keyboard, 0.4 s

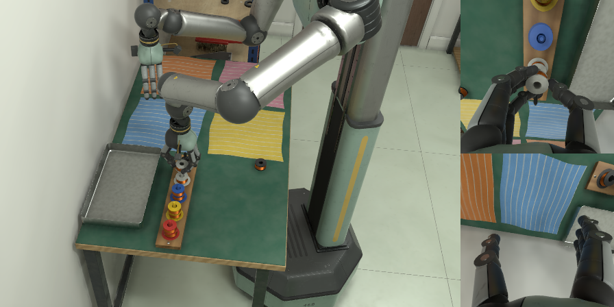R -207 1097 1405, 0 100 0, 17 0 -99, 126, tips 0 -75 145, 23 74 147, 0 74 147, -23 74 147. L -98 1202 1136, 1 100 0, -99 1 10, 32, tips 0 25 144, 23 -7 146, 0 -24 146, -23 -6 146. Base. Camera 1294, 3 71 70, 100 -4 0

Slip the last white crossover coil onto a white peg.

L> a1 f26 x15
